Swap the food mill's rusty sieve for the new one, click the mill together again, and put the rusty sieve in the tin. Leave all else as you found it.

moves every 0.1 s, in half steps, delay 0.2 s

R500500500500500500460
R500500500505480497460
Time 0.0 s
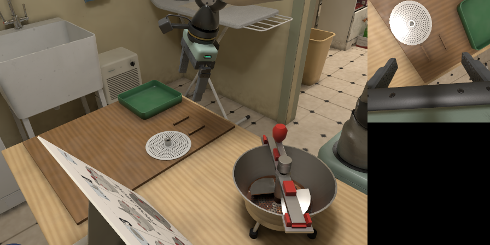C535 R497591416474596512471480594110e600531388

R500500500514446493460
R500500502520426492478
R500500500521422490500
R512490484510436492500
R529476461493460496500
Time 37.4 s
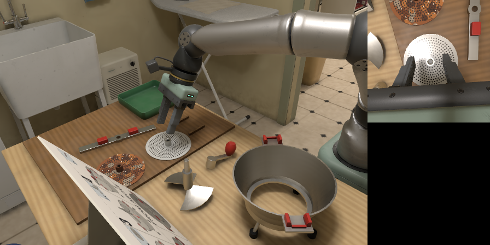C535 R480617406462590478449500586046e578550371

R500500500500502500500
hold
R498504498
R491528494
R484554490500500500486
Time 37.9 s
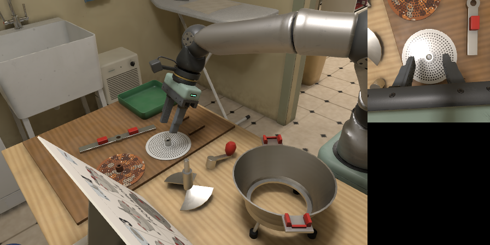C535 R481617407462590478450500587046e578549371

R487556493
R495544497
R498524500
R500510500
Re499506494
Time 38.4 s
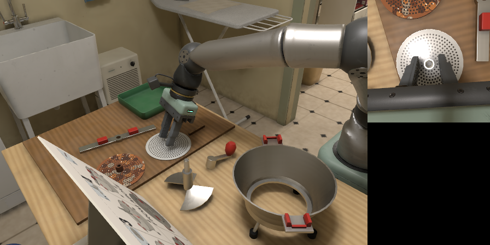C535 R479628405462590478450500587032e574553370

hold
hold
hold
hold
R500500500500500500468
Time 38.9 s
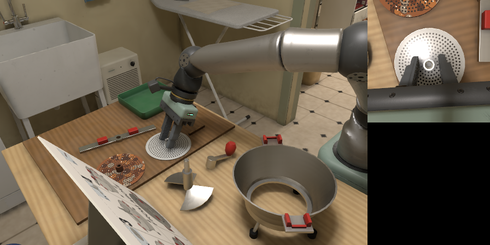C535 R479629405462590478450500587032e574554369

hold
hold
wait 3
R510468492
R520436482500496500500
R541426464500490500500
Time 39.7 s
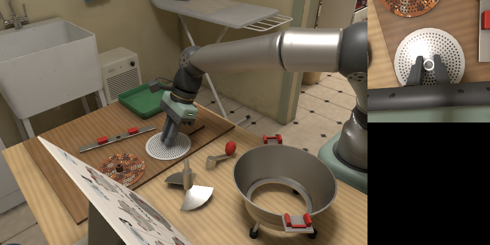C535 R479629405462590478450500587017e574554369

R554434450500484500500e571464495
R566442440500480500500e577466492
R567450437500478500500e579468496
R570456433500478500500e580470499
R574458432500478498500e582476499
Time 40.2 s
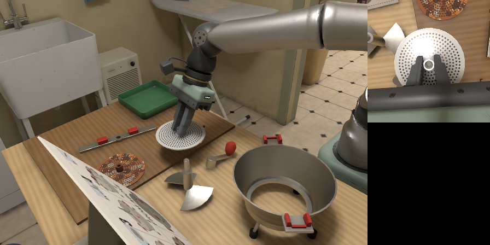C535 R490612395464590475441500581017e590545368

R574462432500478498500e580482499
R574466432498478500500e578488498
R576470430498478500500
R576474430500478498500
R577476428500478498500
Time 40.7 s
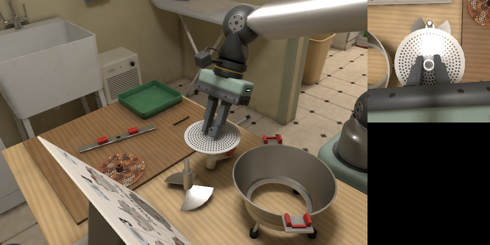C535 R510601376470590467426500567017e613539367

R577480428500478500500
R581490429500478500500
R576500430500480500500
R559514445500484500500
R538526465500488498500
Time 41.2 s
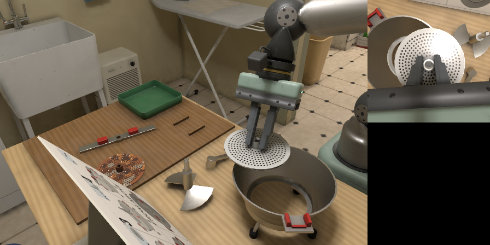C535 R531595356478590462414500550017e634540365

R518520483
R505506495
hold
hold
R500528500
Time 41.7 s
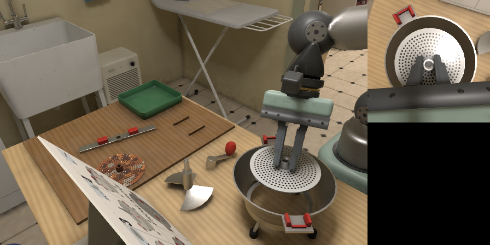C535 R540599348482590461410500543017e641542364

R500556500498500502500
R498572500
R500574502500500500500
R500564502
R502550500
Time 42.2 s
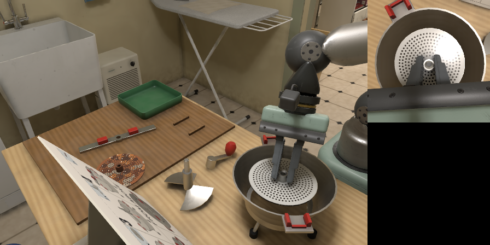C535 R540609348481590460409500542017e640542363

R500536500e492508488
R500522500500500500529
R500510500
hold
hold
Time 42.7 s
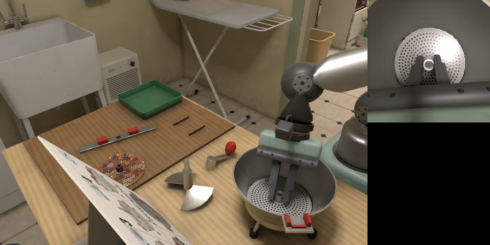C535 R540622348482590460409500542018e637543361

hold
hold
R502466502500500500504
R499432506
R487420512498502502500
R468424516495506503500
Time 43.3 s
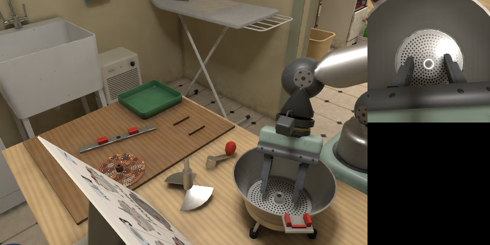C535 R540617348482590460409500542050e638543361

R441440528491512506500
R414462539486518509500
R400480546483522511500
R398488546483522511500
R396498545483522511500e423490516
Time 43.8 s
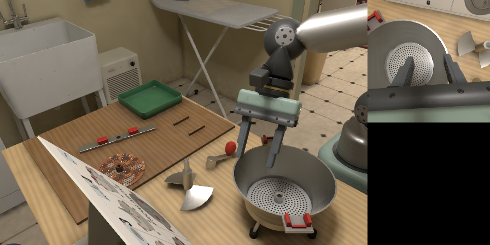C535 R525602356472585455415499552050e632539366

R399504544483520511500e424496512
R416512537488518510500
R434516531492514509500
R464514515495506505500
hold
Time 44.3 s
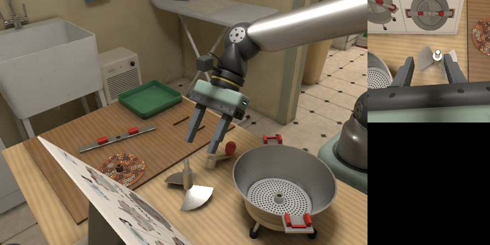C535 R500602368456576451425500567050e611536371

hold
R500500500
hold
R495516495
R487542483
